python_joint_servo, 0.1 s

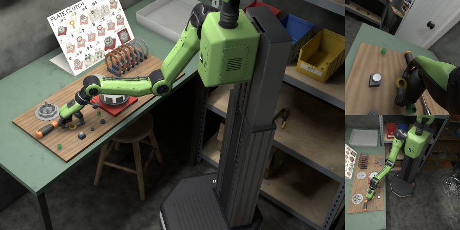R joints 28 -2 76 -65 -3, 642 -137 871, 1 0 -100, 100 5 1, 18, tips 17 20 107, 18 62 108, 7 44 65, -10 42 58. Torso joints 774. Base. Camera 636 1346 2317, -21 -70 -69, -97 25 4
arm.servo_j([0.481, -0.029, 1.318, -1.141, -0.044])
arm.gripper.move(0.018)
arm.move_thumb(0.017, 0.020, 0.107)
arm.move_index(0.018, 0.062, 0.108)
arm.move_middle(0.007, 0.044, 0.065)
arm.move_ring(-0.010, 0.042, 0.058)
torso.move(0.774)
base.move(0.000, 0.000, 0.000)

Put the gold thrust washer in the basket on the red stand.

arm.servo_j([0.479, -0.029, 1.342, -1.155, -0.046])
arm.gripper.move(0.003)
arm.move_thumb(0.017, 0.022, 0.106)
arm.move_index(0.019, 0.058, 0.106)
arm.move_ring(-0.010, 0.041, 0.058)
